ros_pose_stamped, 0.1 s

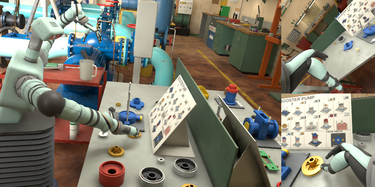R 568 -339 35, 39 64 -66, 85 -53 0, 10, tips 13 24 104, 13 56 105, 6 37 58. L 446 273 357, 0 0 -100, -99 17 0, 81, tips 13 10 103, 18 -89 104, 3 -90 105. Base. Camera 192 -1436 690, 32 88 -36, 95 -30 10
right_pose: {position: {x: 0.5681, y: -0.3391, z: 0.0354}, orientation: {x: -0.797, y: -0.442, z: -0.358, w: 0.201}}
right_gripper: {position: 0.0099}
right_thumb: {thumb_x: 0.0128, thumb_y: 0.0240, thumb_z: 0.1041}
right_index: {index_x: 0.0131, index_y: 0.0563, index_z: 0.1054}
right_middle: {middle_x: 0.0057, middle_y: 0.0368, middle_z: 0.0579}
left_pose: {position: {x: 0.4459, y: 0.2727, z: 0.3574}, orientation: {x: 0.643, y: -0.766, z: 0.001, w: 0.000}}
left_gripper: {position: 0.0806}
left_thumb: {thumb_x: 0.0127, thumb_y: 0.0103, thumb_z: 0.1033}
left_index: {index_x: 0.0178, index_y: -0.0890, index_z: 0.1043}
left_middle: {middle_x: 0.0034, middle_y: -0.0895, middle_z: 0.1053}
base: {forward: 0.0000, left: 0.0000, turn_left: 0.000}

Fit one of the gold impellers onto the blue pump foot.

right_pose: {position: {x: 0.5704, y: -0.3354, z: 0.0588}, orientation: {x: -0.788, y: -0.480, z: -0.328, w: 0.200}}
right_gripper: {position: 0.0220}
right_thumb: {thumb_x: 0.0128, thumb_y: 0.0157, thumb_z: 0.1044}
right_index: {index_x: 0.0126, index_y: 0.0627, index_z: 0.1056}
right_middle: {middle_x: 0.0057, middle_y: 0.0369, middle_z: 0.0611}
left_pose: {position: {x: 0.4459, y: 0.2726, z: 0.3573}, orientation: {x: 0.643, y: -0.766, z: 0.001, w: 0.000}}
base: {forward: 0.0000, left: -0.0001, turn_left: 0.000}
